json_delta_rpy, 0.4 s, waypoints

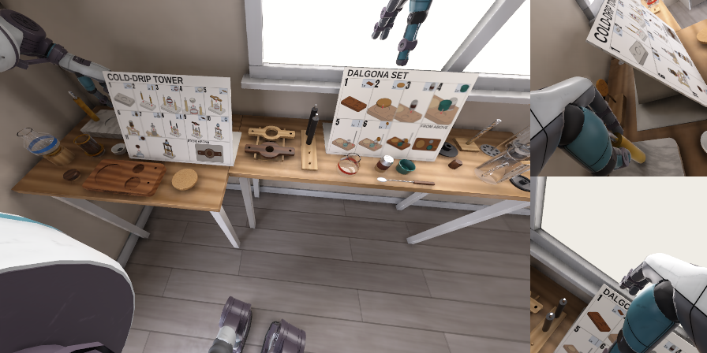R 782 -78 381, -1 1 -100, 94 34 0, 119, tips 21 -14 152, 30 130 154, 6 130 155. L 606 803 131, -2 0 -100, -59 81 1, 10, tips 21 -36 153, 24 -77 155, 9 -55 79. Base. Camera 221 24 554, 52 19 -83, 35 -94 0

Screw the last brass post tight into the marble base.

{"right": {"position": {"x": -1.1, "y": 0.6, "z": 1.2}, "rotation": {"roll": -0.1, "pitch": -0.1, "yaw": 0.0}, "thumb": {"thumb_x": -0.1, "thumb_y": 0.1, "thumb_z": 0.0}, "index": {"index_x": 0.1, "index_y": 0.0, "index_z": 0.0}, "middle": {"middle_x": -0.1, "middle_y": 0.0, "middle_z": 0.0}}, "left": {"position": {"x": -1.3, "y": 1.5, "z": 1.5}, "rotation": {"roll": 0.2, "pitch": -0.5, "yaw": 37.3}, "grip": 0.15, "thumb": {"thumb_x": 0.5, "thumb_y": 4.6, "thumb_z": -0.1}, "index": {"index_x": -1.3, "index_y": -7.9, "index_z": -0.2}, "middle": {"middle_x": 0.0, "middle_y": 0.5, "middle_z": 4.5}}, "base": {"forward": 0.1, "left": 0.0, "turn_left": 0.0}}
